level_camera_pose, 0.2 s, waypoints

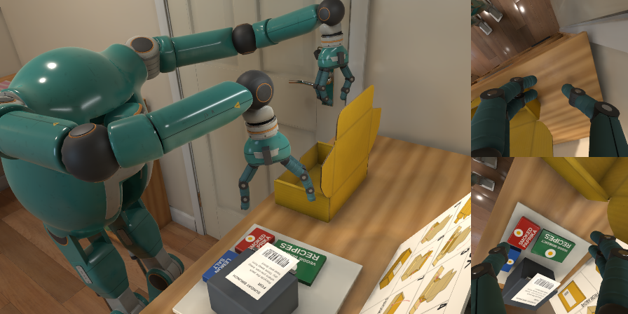R 40 501 670, 13 99 -8, 99 -13 -1, 120, tips 0 -69 146, 12 68 147, -12 68 147. L 246 468 1084, 6 99 -12, 93 -1 38, 36, tips 0 27 146, 12 -26 147, -12 -26 146. Base. Camera 1503, -5 51 86, 100 9 0
R510625418513599492599487499120t500500500i500500500m500500500 L561617521506599488593499538036t500500500i500500500m500500500 B500500500

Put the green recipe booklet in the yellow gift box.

R512627408509599494594489467123t500498500i500502500m500502500 L562617521
